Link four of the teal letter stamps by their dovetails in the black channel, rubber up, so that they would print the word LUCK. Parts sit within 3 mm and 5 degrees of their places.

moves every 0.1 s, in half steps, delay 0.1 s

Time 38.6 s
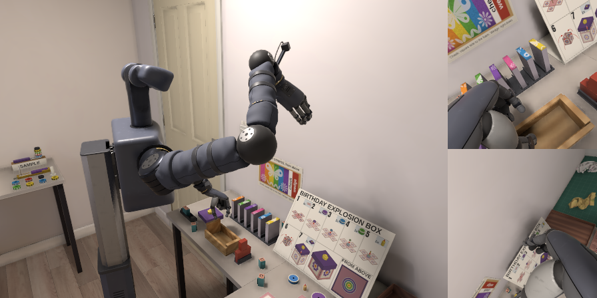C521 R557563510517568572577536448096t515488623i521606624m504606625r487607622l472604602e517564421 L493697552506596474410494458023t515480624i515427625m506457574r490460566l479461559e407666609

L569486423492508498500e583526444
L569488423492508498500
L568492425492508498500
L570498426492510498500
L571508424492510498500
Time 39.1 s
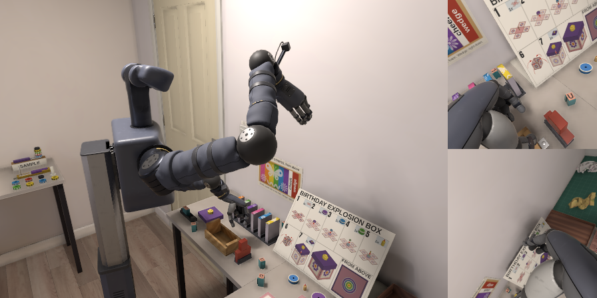C521 R557564509517568572577536448096t515488623i521606624m504606625r487607622l472604602e517564421 L514694529504594466406492467023t515480624i515427625m506457574r490460566l479461559e433673590

L569522428490510497500e556496453
L564542437490512497500
L555556450490512497500
L542564463492508498500
L528562476495506497500
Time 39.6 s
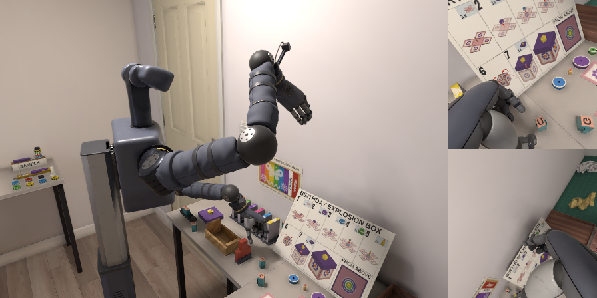C521 R557564509517568572577536448096t515488623i521606624m504606625r487607622l472604602e517564421 L530704513501591459403491477023t515480624i515427625m506457574r490460566l479461559e444672580

L516552486496504498500
L507536495
L501518498
hold
hold
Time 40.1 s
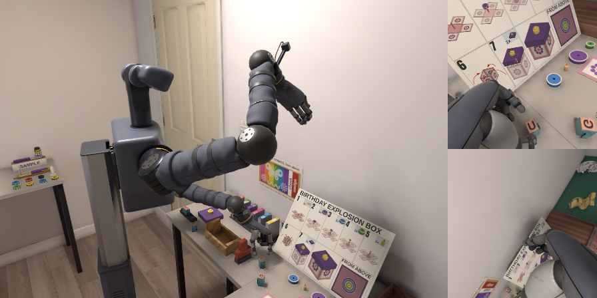C521 R557564509517568572577536448096t515488623i521606624m504606625r487607622l472604602e517564421 L533714510500590457403491479023t515480624i515427625m506457574r490460566l479461559e445673576

hold
L498510499499500497500t500498500i500502500
L499522497t501493499i501507499m500500499r500500499l500499499
L497528496t500498500i500502500m500500501r499500500l500499500
L499526497t500492499i500508499m500500499r500500499l500500499
L499524497t500499500i500501500m500500501r500500501l500500501
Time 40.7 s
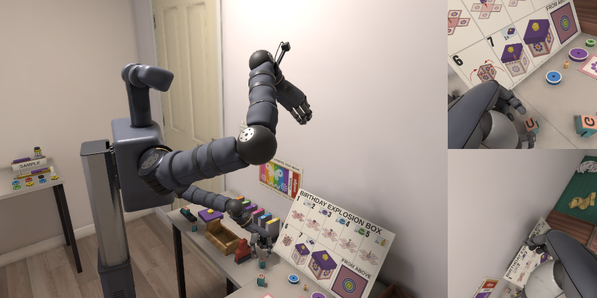C521 R557564509517568572577536448096t515488623i521606624m504606625r487607622l472604602e517564421 L533717510501590457402492479016t516475624i516431625m506457573r490460565l479461559e444673575

L499520497t500502500i500498500
Lt500504501i499496501l500500501
L500502500
Li499499500
hold
Lt500495500i500506500
Lt500494500i500506500
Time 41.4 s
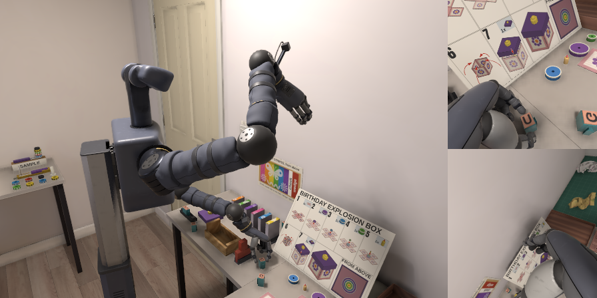C521 R557564509517568572577536448096t515488623i521606624m504606625r487607622l472604602e517564421 L533722509502590457402492479019t515477625i515430625m506457574r490460566l479461560e443674574

Lt500494500
Lt500495500i501506500
Lt500495500i500505500
Lt500497499i500504499
Lt501491497i501509497m500500498r500500498l500500498
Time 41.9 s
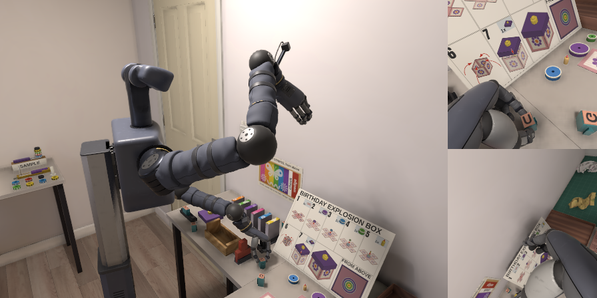C521 R557564509517568572577536448096t515488623i521606624m504606625r487607622l472604602e517564421 L533721509502590457402492479009t515471625i516436626m506457574r490460566l479461560e443674574

Lt501485495i502515495m500500497r500500497l501500497
Lt501484495i502515495
Lt501484495m500500497r500500497l501499497
Lt502483495i503517494m500500497r500500497
Lm500500497l500500498
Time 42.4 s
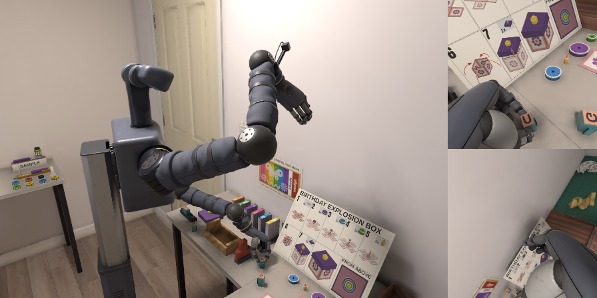C521 R557564509517568572577536448096t515488623i521606624m504606625r487607622l472604602e517564421 L533722509502590457402492479007t515469624i515437625m506457571r490460563l479461557e443674574

Lm500500497r500500497l500500498
L499496502
L502476505m500500497r500499497l500499498
L504454513500498500500e510492521
L503436533501496503500m500500497r500499498l500499498
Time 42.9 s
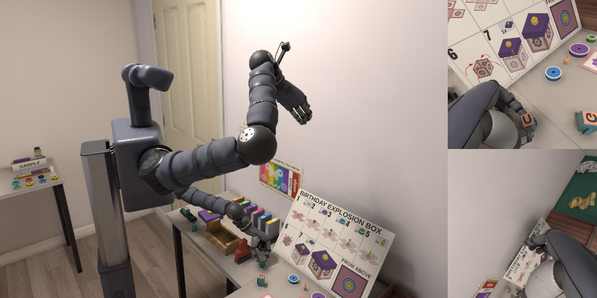C521 R557564509517568572577536448096t515488623i521606624m504606625r487607622l472604602e517564421 L533719510502590457402492479007t515469624i516437625m506456567r490460559l479460553e443674574

L498426551501492503500
L486432567499490502500
L471442577500490500500m500499498r499499499l500499499
L454458580500490500500
L443470579500490500500e443496563
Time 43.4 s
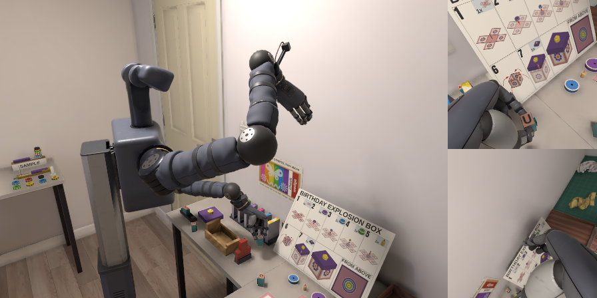C521 R557564509517568572577536448096t515488623i521606624m504606625r487607622l472604602e517564421 L530702524504590457404491472007t515469624i516437625m506456564r490459557l478459551e441672586

L434482579500490500500r500499499e435492565
L431488577500492500500
L427494572500492500500
L427496572500492500500
L425500571500492500500
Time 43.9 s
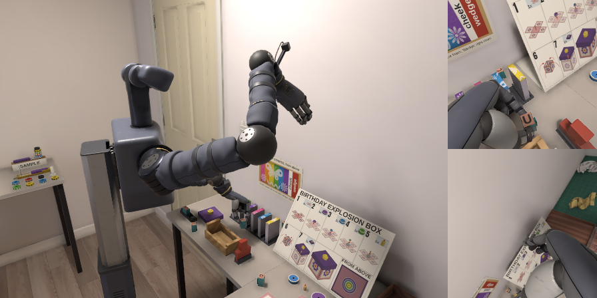C521 R557564510517568572577536448096t515488623i521606624m504606625r487607622l472604602e517564421 L513696545509590458407492463008t515469624i516437625m506455563r490457556l478458551e421670603

L423502570500492500500
L422504568501492498500e406444559
L422506568501494498500e409432559
L422510568500494500500e410424552
L422512568498492499500e413414547
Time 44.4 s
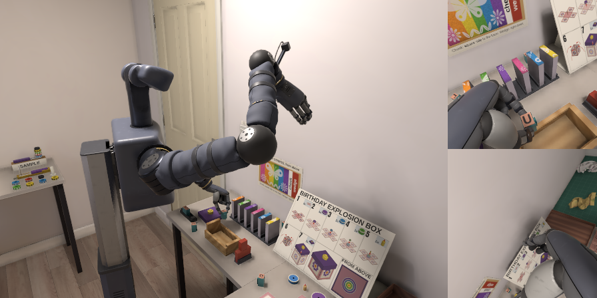C521 R557563510517568572577536448096t515488623i521606624m504606625r487607622l472604602e517564421 L491697565513590459410493457008t515469624i516437625m506455563r490457556l478458551e395657618

L424514569499492497500e421402544
L422514568501492498500e432394539
L422516568501492498500e447390533
L423518566501492498500e462390530
L432520557500494500500e479408523
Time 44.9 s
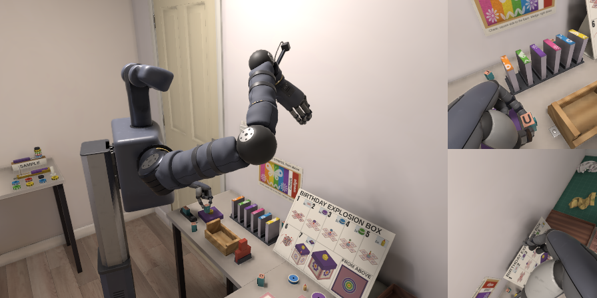C521 R557563510517568572577536448096t515488623i521606624m504606625r487607622l472604602e517564421 L470700583518590460413495450008t515469624i516437625m506455563r490457556l478458551e375630630

L443518545500494500500e485432512
L448516540500494500500e482452500
L456516533e470472489
L463516528500496500500e448502466
L466516527502496501500e422528437
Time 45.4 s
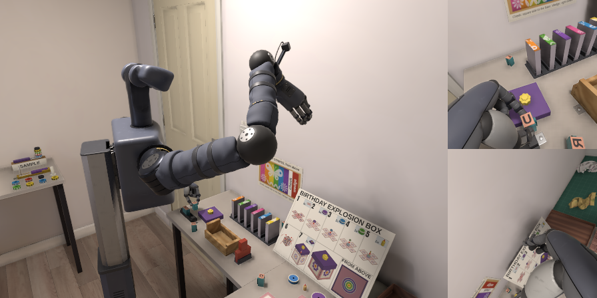C521 R557564510517568572577536448096t515488623i521606624m504606625r487607622l472604602e517564421 L455705596520590460415495447008t515469624i516437625m506455563r490457556l478458551e369612632

L469518525502496501500e424536429
L474520520e455524452
L484520514500498500500
L493512505
L499504502
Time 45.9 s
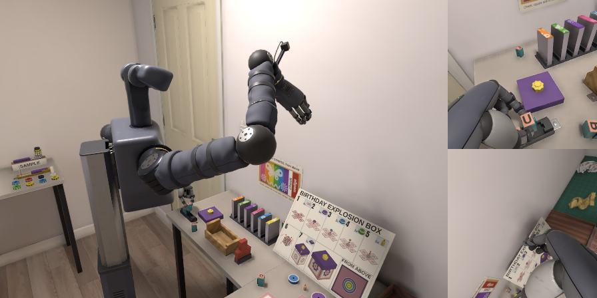C521 R556563509517568572577536448096t515488623i521606624m504606625r487607622l472604602e517564421 L448710602521590461417495444008t515469624i516437625m506455563r490457556l478458551e355618619

hold
hold
L497504501
L496508503
R500500500 L496510503
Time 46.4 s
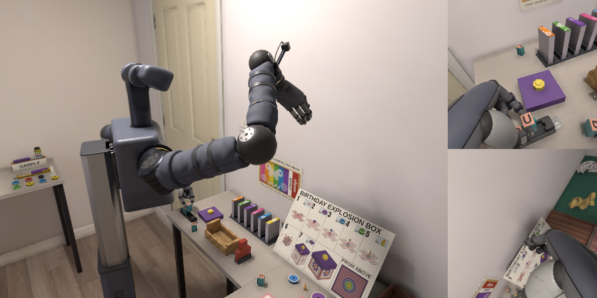C521 R557563509517568572577536448096t515488623i521606624m504606625r487607622l472604602e517564421 L448711602521590461417495444008t515469624i516437625m506455563r490457556l478458551e354618619

L498510504500498500500
L499510502
L500510500
L500512500
L500514500
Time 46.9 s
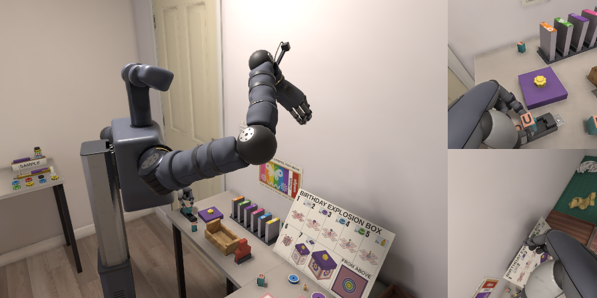C521 R557563509517568572577536448096t515488623i521606624m504606625r487607622l472604602e517564421 L447714603521590461418495443008t515469624i516437625m506455563r490457556l478458551e354621618

L500518500
L500518500
L497518501
L499514502
L499512502
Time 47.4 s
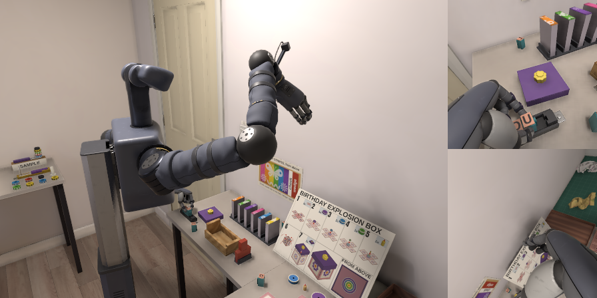C521 R557564509517568572577536448096t515488623i521606624m504606625r487607622l472604602e517564421 L447718603521590462418495443008t515469624i516437625m506455563r490457556l478458551e355624616

L499510502
L499508502
L496508503500500500500
hold
hold
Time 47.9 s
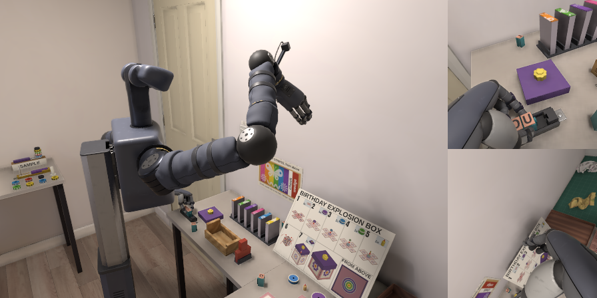C521 R557563509517568572577536448096t515488623i521606624m504606625r487607622l472604602e517564421 L447720603522590461418496444008t516469624i516438625m506455563r490457556l478458551e355626616

L497502501500500500500t501487496i502513496
L500500500t500496499i500504499
L500498500t500501500i500499500
Lt500502500i500498500
Lt500503500i500497500
Lt500504500i500496500
Lt500508500i500491500m500501505r500500503l500502504
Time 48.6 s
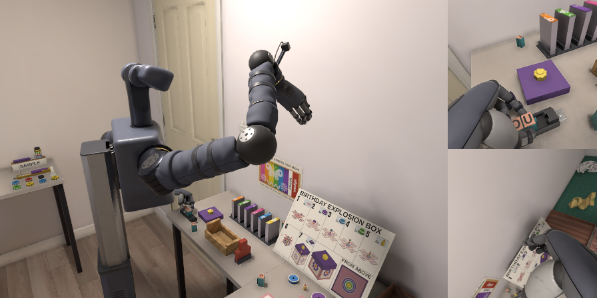C521 R557564509517568572577536448096t515488623i521606624m504606625r487607622l472604602e517564421 L447720603522590462418496444012t516472624i516435625m506455563r490457556l478458551e355626616

Lt499507500m500502507r500501504l500501503
Li499495500m500501509r500502507l501502506
Lm500500506r500501504l500500503
L504486502m500499504r500500504l500500503
L512464506500496500500m500500502r500500502l500500502
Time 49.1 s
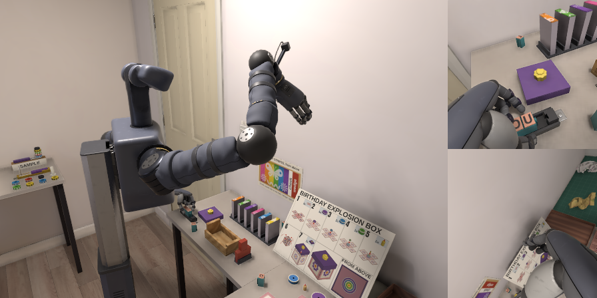C521 R557563509517568572577536448096t515488623i521606624m504606625r487607622l472604602e517564421 L447720603522590461418496444023t515480624i515426625m506457572r490459562l478460556e355625616

L537454515501488498500m500500502r500500502
L569460522501480498500r500500502
L591472529503476499500r500500502l501500501e546540524
L598484533502474501500e557558520
L601492536502474501500r500501501l500501501e561572509
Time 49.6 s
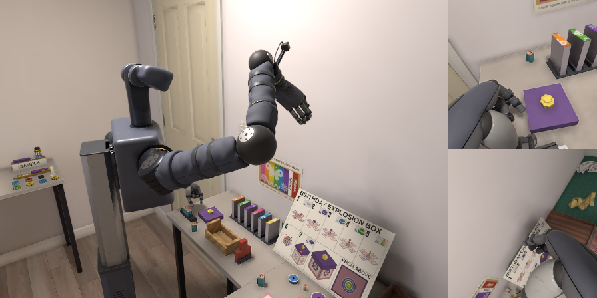C521 R556563509517568572577536448096t515488623i521606624m504606625r487607622l472604602e517564421 L461711608527590466426497433023t515480624i515426625m506457574r490459565l478460558e360628620

L601496536503474499500l500501501e566578498
L601496536503474499500e573580490
L601496536503474499500
L602498537503476499500
L602500537503476499500
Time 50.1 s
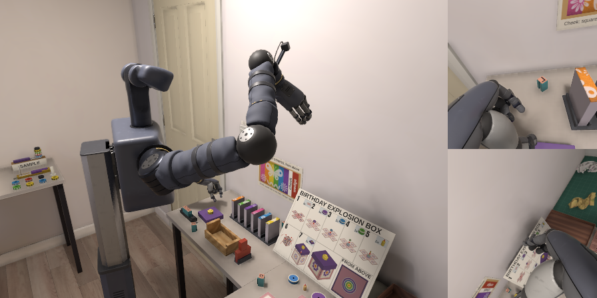C521 R556563509517568572577536448096t515488623i521606624m504606625r487607622l472604602e517564421 L491710620535590476447498416023t515480624i515426625m506457574r490460566l478461560e384653618

L595504534503476499500
L585506528503478499500
L564512520503484499500e569530480
L543520513503490499500
L523518507501494498500
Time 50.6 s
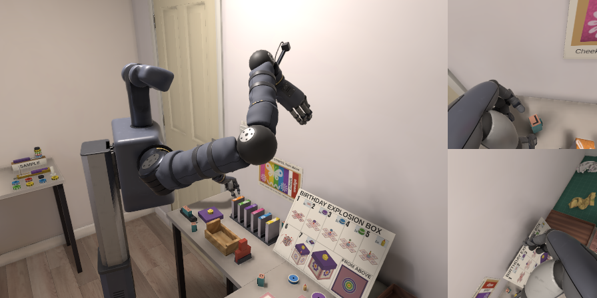C521 R557564509517568572577536448096t515488623i521606624m504606625r487607622l472604602e517564421 L512711627539591484462500407023t515480624i515426625m506457574r490460566l478461560e403664612

hold
hold
hold
hold
hold
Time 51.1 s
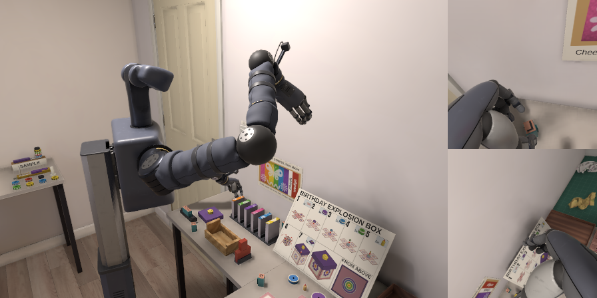C521 R557563509517568572577536448096t515488623i521606624m504606625r487607622l472604602e517564421 L515714628540590485465500406023t515480624i515426625m506457574r490460566l478461560e406665610

L502512501t500499500i500501500
L502522501t500494499i501506499r500500499l501500499
L503526499t500497500i500503500r500500499l501500500
L503528499t500495499i500506499
L503524499t500501500i500499500r500500501
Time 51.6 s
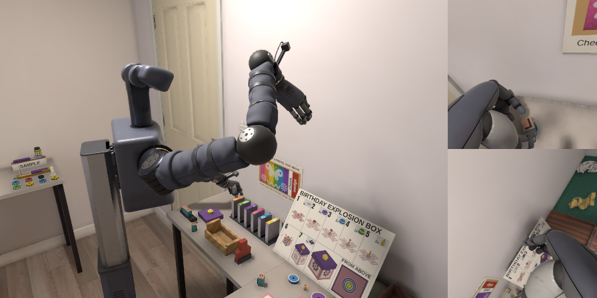C521 R557564509517568572577536448096t515488623i521606624m504606625r487607622l472604602e517564421 L516718628540590485464500407018t515476624i515430625m506457574r490460566l479461559e407666609

L503518499t500495499i500506499m500500499r500500499l500500499
L502510501t500501501i500498501m500499500r500500501l499500500
Ll500500501
Lm500500501r500500501l500500501
hold
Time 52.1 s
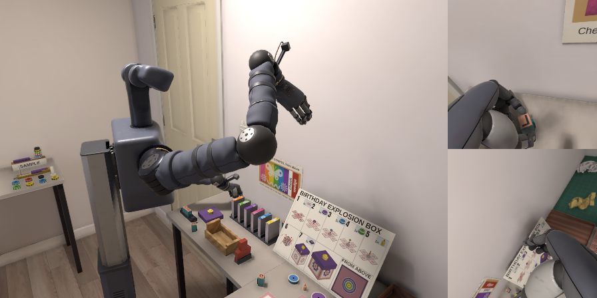C521 R557564509517568572577536448096t515488623i521606624m504606625r487607622l472604602e517564421 L516722628540590485465500407018t515476625i515430626m506456574r490460567l479461560e408668607

Lt500495500i500505500
Lt500494500i500506500
Lt500494500i500506500
Lt500495500i500507500
Lt500499499i500503499
Lt500493498i501509498m500500499r500500498l500500499
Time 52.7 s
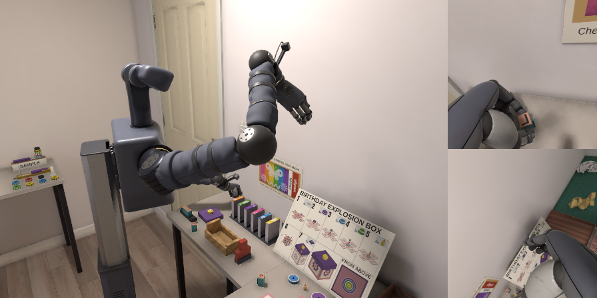C521 R557564509517568572577536448096t515488623i521606624m504606625r487607622l472604602e517564421 L516722628540590485465500406009t515471625i515436626m506457574r490460567l479461560e408668607

Lt501486495i502514495m500500497r500500497l501500497
Lt502482494i503516494
Lm500500497r500500497l501499497
Lt502483495i503516495m500500497r500500497l501499497
Lm500500497r500500497
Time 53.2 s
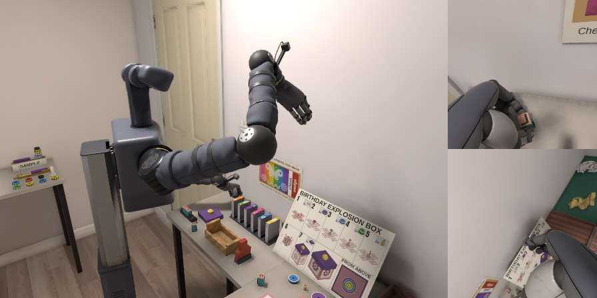C521 R557564509517568572577536448096t515488623i521606624m504606625r487607622l472604602e517564421 L516722628540590485465500406007t515469624i516437625m507457571r490460563l479461557e408668607

Li502517494m500500497r500500497l500500498
Lm500500497r500500497l500500498
L498496499
L491480495499502502500m500500497r500499497l500499498
L481462493499504502500
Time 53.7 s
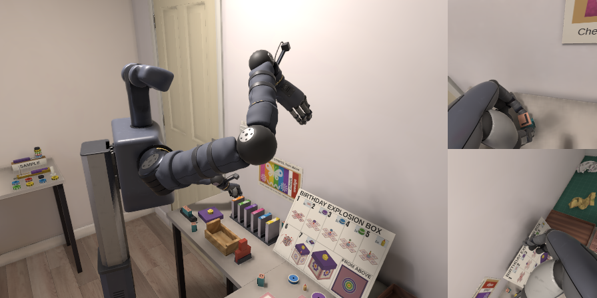C521 R557564509517568572577536448096t515488623i521606624m504606625r487607622l472604602e517564421 L516721628540591485464500407007t515469624i516438625m507456567r490460559l479460553e408667607

L459456483500510500500m500500497l500499498
L436458471500514500500e428466530
L421462466500518500500m500499498r499499499l500499499e417454534
L417466464500520500500e415448533
L416472463500520500500e417440529
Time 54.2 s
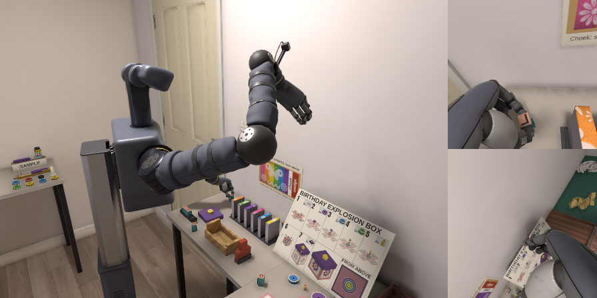C521 R557563509517568572577536448096t515488623i521606624m504606625r487607622l472604602e517564421 L501710621537591481453500411007t515469624i516438625m507456563r490459556l478459551e393660614

L416474463500520500500m500499500r500498499
L414478462500520500500
L415482460500520500500
L415488460499520502500
L414496458499522502500e441426505
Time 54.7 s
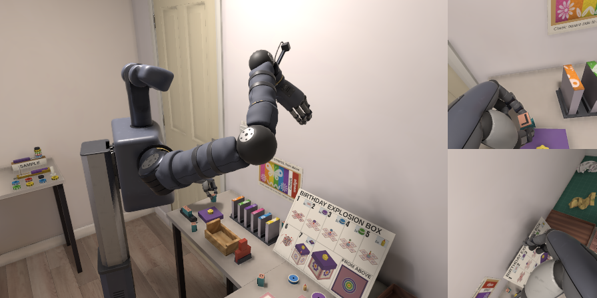C521 R557564509517568572577536448096t515488623i521606624m504606625r487607622l472604602e517564421 L477704610533591474438501422008t515469624i516438625m507455563r490457556l478458551e371642620

L416506459500522500500e442434495
L417512459500520500500e445448480
L426518464500516500500e451464472
L440524469500514500500e461478471
L459528479499510502500e476494476
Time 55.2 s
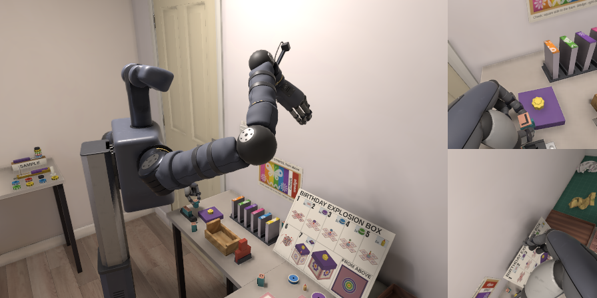C521 R557563509517568572577536448096t515488623i521606624m504606625r487607622l472604602e517565421 L456706599528591469425501434008t515469624i516438625m507455563r490457556l478458551e355626617

L477528488499506502500e487506482
L491518495e496508491
Le499504497
hold
hold
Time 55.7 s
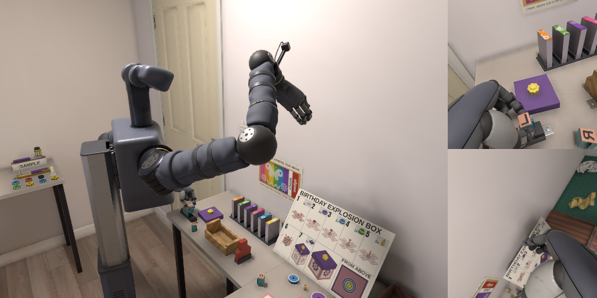C521 R557564510517568572577536448096t515488623i521606624m504606625r487607622l472604602e517564421 L451711597526591468422500437008t515469624i516438625m507455563r490457556l478458551e352627612

L498504504500502500500
L497508505500504500500
L497510505
L498510504500502500500
L500510500
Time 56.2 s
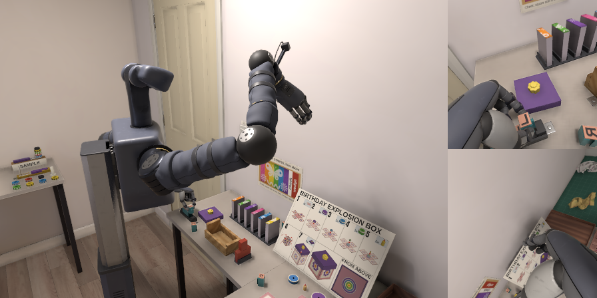C521 R557564510517568572577536448096t515488623i521606624m504606625r487607622l472604602e517564421 L451713598525591467421500439008t515469624i516438625m507455563r490457556l478458551e352627613

L500510500
L500510500
L501510498
L501510498
L501512498
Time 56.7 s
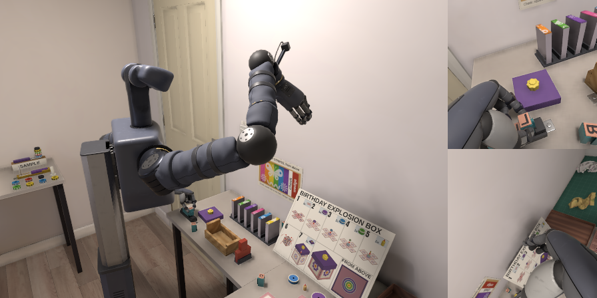C521 R557563509517568572577536448096t515488623i521606624m504606625r487607622l472604602e517564421 L451716598525591467420500439008t515469624i516438625m507455563r490457556l478458551e353629612

L501512498
L500510500
L500506500t503483495
hold
hold
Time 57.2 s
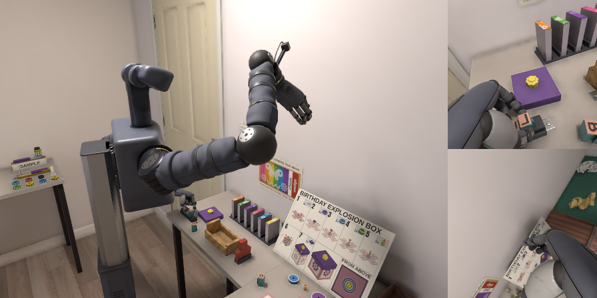C521 R557563509517568572577536448096t515488623i521606624m504606625r487607622l472604602e517564421 L451718597525591467420500439008t516469624i516438625m507455563r490457556l478458551e353631611

hold
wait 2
L500502500
L498506499497502496500
L497512501497502494500
L497514501
